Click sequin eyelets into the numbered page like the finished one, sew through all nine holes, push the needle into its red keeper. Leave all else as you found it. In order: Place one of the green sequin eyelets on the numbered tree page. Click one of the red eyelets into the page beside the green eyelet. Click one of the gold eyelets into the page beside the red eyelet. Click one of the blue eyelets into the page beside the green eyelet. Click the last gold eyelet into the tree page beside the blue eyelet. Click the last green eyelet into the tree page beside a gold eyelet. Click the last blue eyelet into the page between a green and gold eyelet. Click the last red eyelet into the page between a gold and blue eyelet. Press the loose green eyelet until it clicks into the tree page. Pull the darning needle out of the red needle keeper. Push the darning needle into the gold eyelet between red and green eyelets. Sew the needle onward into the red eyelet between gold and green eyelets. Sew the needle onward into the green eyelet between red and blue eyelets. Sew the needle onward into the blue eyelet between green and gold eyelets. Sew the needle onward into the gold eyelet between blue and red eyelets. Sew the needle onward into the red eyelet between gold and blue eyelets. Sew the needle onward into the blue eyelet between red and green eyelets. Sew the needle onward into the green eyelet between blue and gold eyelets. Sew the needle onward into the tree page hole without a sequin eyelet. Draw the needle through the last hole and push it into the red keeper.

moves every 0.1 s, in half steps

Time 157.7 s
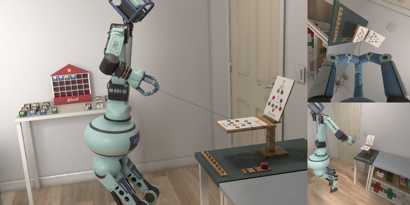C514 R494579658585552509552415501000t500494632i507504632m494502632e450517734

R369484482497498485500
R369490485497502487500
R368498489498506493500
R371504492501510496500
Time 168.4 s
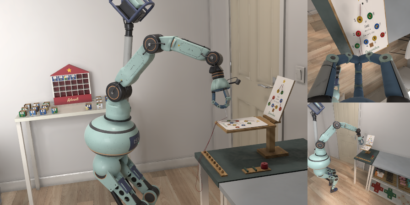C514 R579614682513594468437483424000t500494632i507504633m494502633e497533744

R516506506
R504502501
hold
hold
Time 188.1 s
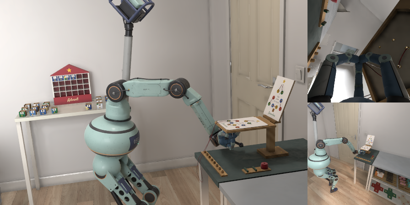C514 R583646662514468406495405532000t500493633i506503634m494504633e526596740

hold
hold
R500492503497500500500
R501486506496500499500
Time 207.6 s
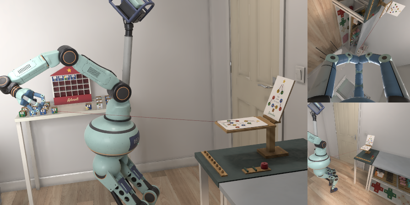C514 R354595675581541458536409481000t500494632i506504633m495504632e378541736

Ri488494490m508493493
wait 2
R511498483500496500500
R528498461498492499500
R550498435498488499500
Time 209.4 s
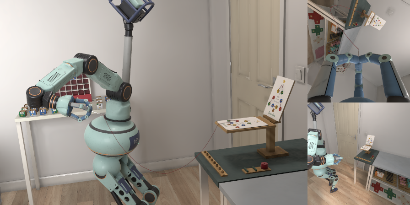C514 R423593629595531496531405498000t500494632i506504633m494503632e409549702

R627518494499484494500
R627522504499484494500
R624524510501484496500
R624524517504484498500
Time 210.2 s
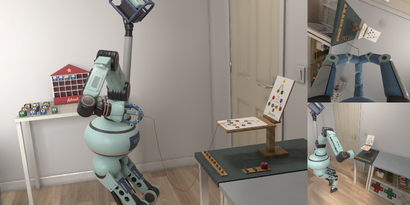C514 R481605636592532524535407489000t500494632i506504633m494503632e438546698

R574532533543498533500
R562530531539500535500
R555528531537502536500
R549526528536504538500
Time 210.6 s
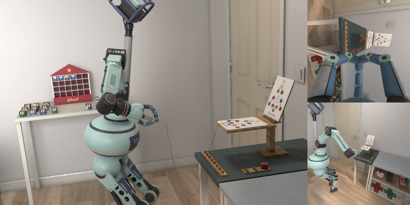C514 R495612644581546536557427463000t500494632i506504633m494503632e448545700

R546526526533508541500
R542524525531510541500
R539522525529512543500
R536522522527514543500
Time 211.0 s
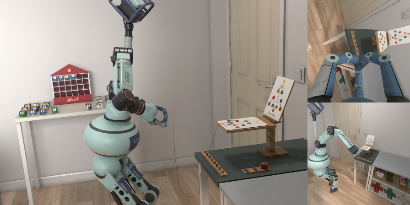C514 R504618649567560543572459444000t500494632i506504633m494503632e457544702

R533520520524516543500
R531518518521520546500
R530516517517522545500m509495494
R530514517515524544500
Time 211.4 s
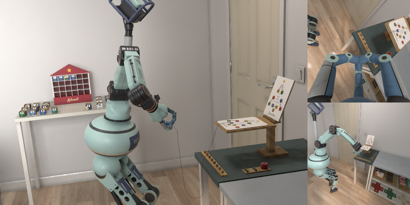C514 R511622654551573545571494430000t500494632i506504633m494503632e464543705

R530514514512526544500
R529514512508528543500
R531510510505530544500
R531506510502532541500
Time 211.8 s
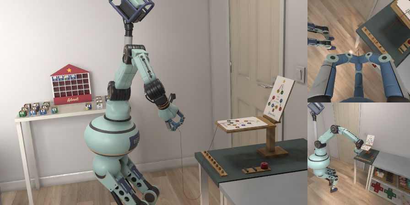C514 R517626657534584542552520417000t500494632i506504633m494503632e471542708

R531506510498532540500
R533504507494536539500
R535500505492538538500
R535496505490538534500
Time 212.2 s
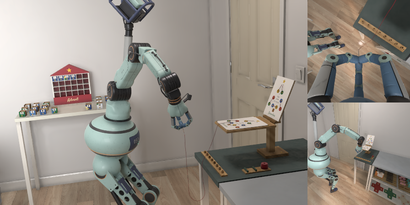C514 R524627658517593532520528406000t500494632i506504633m494503632e478541713

R537494502486540530500
R540492502481542526500
R543490502479544525500
R546484502479544519500
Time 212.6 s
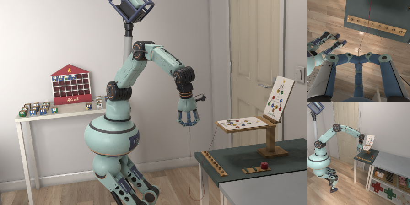C514 R533625658505599516484516403000t500494632i506504633m494503632e484540719

R543482502477542515500
R527488502485526508500
hold
hold
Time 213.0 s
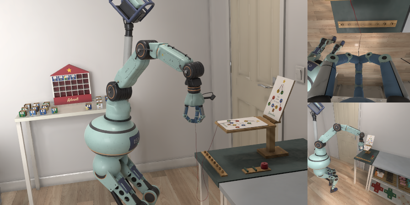C514 R539622658500600504464504407000t500494632i506504633m494503632e487539723

hold
hold
hold
hold
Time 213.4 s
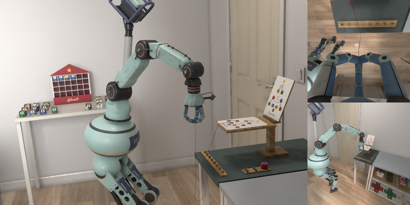C514 R539622658500600504465504407000t500494632i506504633m494503632e487539723

R503500500497502500500
R523490501487518503500
R547478503478536505500
R561470504473544501500
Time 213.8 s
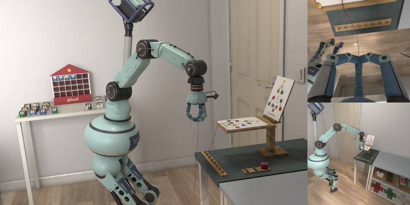C514 R542621658499600498456498410000t500494632i506504633m494503632e489539725

R566468505470544496500
R570466507471544491500
R575466510471542488500
R591470513473536485500
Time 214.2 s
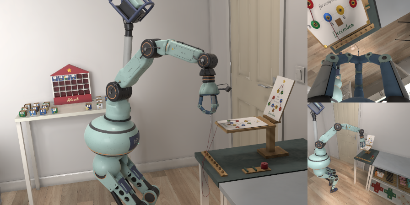C514 R559613659499597474425482436000t500494632i506504633m494503632e495539732

R601480517479530485500
R597500516489518491500
R585516517495506496500
R562522516
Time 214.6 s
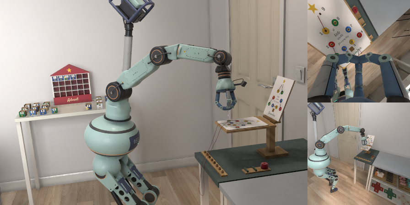C514 R580612663501594465416482449000t500494632i506504633m494503632e506551733

R538516511
R518508507
hold
hold
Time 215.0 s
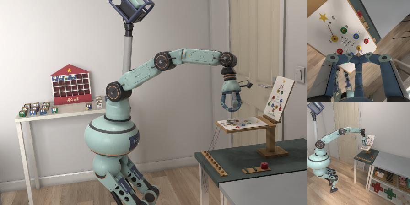C514 R585614665502594465416482449000t500494632i506504633m494503632e510556732

hold
hold
hold
hold
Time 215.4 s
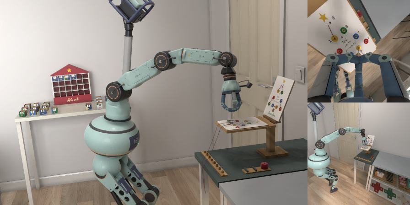C514 R585614665502594465416483449000t500494632i506504633m494503632e510556732

hold
hold
hold
hold
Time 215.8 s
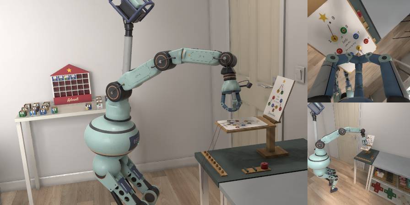C514 R585614665502594465416483449000t500494632i506504633m494503632e510556732

hold
hold
hold
hold
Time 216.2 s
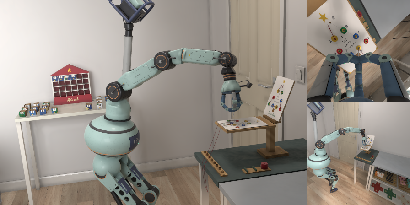C514 R585614665502594465416483449000t500494632i506504633m494503632e510556732

Rt501506495i488493489
hold
hold
hold
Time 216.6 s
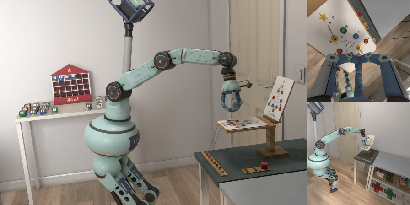C514 R585614665502594465416483449000t500494632i506503632m494503632e510556732

hold
hold
Rm508496495
hold
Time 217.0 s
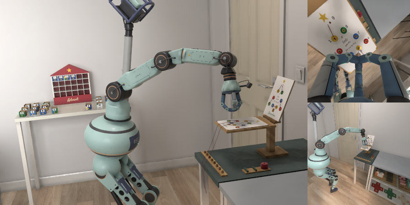C514 R585614665502594465416483449000t500494632i506503632m494503632e510556732

hold
hold
hold
hold
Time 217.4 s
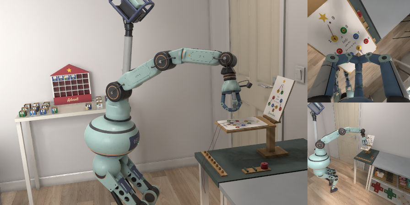C514 R585614665502594465416483449000t500494632i506503632m494503632e510556732

hold
R498508496
R498516493
R498516493
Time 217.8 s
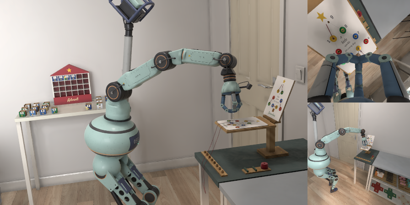C514 R585616664502594465416482449000t500494632i506503632m494503632e510556732

R500512497
R500510497
R500508497
R503510497500502503500
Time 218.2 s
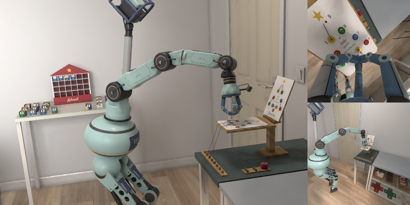C514 R585618663502594465416482449000t500494632i506503632m494503632e510557732

R503512497499502504500
R503512500496500502500
R500510500492500501500
R500510500490500499500
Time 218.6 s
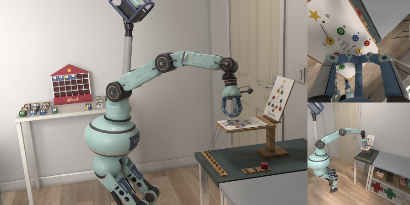C514 R585620663500593463416480450000t500494632i506503632m494503632e511558732

R500510500490500499500
R500510500489500501500
R500510500489500501500
R500510500490500499500
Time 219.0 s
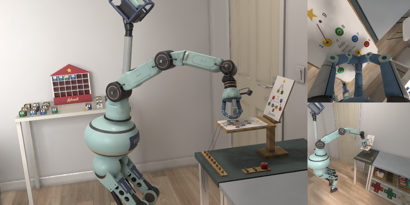C514 R585623663499589455416475452000t500494632i506503632m494503632e511555734

R501510498490500499500
R500508500490500499500
R499506502492500501500
R500502503492500501500
